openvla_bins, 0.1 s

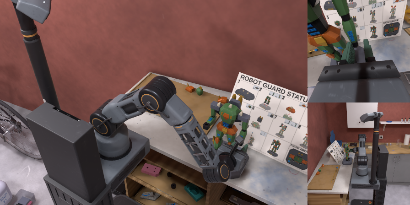R 332 172 1260, 63 -36 69, 78 38 -50, 27. Base. Camera 1121, -4 -77 -64

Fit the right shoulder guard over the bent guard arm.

121 124 124 118 130 127 72 128 128 128
